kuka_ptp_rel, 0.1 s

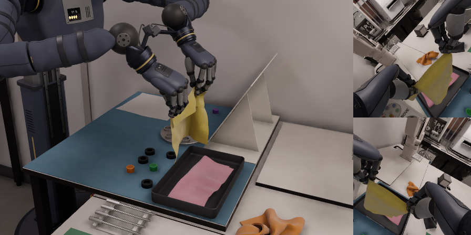R joints 62 44 -60 95 63 -61 35, 620 -158 271, -4 25 -97, 97 25 3, 0, tips 16 40 124, 21 48 125, 4 49 127, -13 47 122, -27 49 109. L joints 81 19 -86 94 46 -76 70, 594 -7 270, 2 -1 -100, -99 13 -2, 0, tips 15 -39 126, 22 -51 126, 4 -50 125, -13 -47 122, -28 -49 109. Torso joints 769. Base. Camera 1140 -940 670, -50 76 -41, 83 56 2

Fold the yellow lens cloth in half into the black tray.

R: PTP_REL {A1 -0.50, A2 0.33, A3 0.04, A4 1.53, A5 0.10, A6 -0.17, A7 0.65}
R: GRIP(0.5)
L: PTP_REL {A1 0.06, A2 0.39, A3 -0.40, A4 1.56, A5 -0.23, A6 -1.58, A7 0.65}
